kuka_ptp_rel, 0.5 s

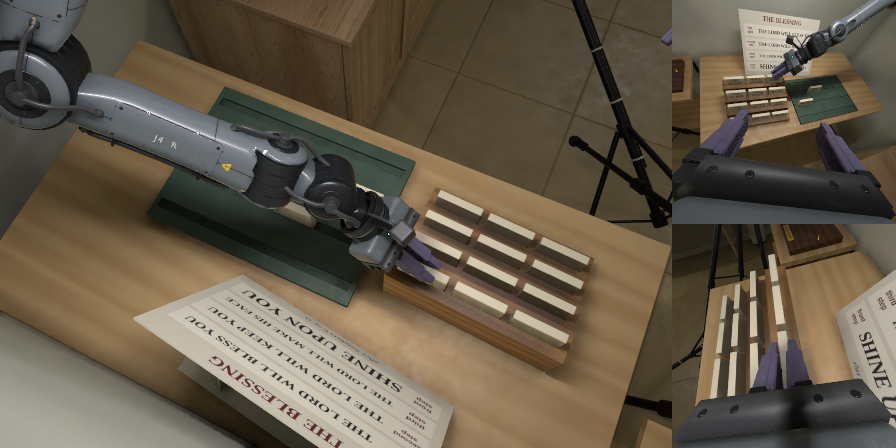R joints 1 46 -45 97 1 -24 -135, 464 -233 154, 69 25 -68, 34 -94 0, 13. L joints 60 57 -72 108 -52 20 -131, 438 115 407, -5 -78 -63, -100 2 5, 94. Torso joints 757. Base. Camera 587 -453 998, -30 19 -94, 66 75 -6

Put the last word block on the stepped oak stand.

R: PTP_REL {A1 0.13, A2 -0.05, A3 -0.02, A4 0.03, A5 -0.26, A6 -0.41, A7 0.05}
R: GRIP(31.7)
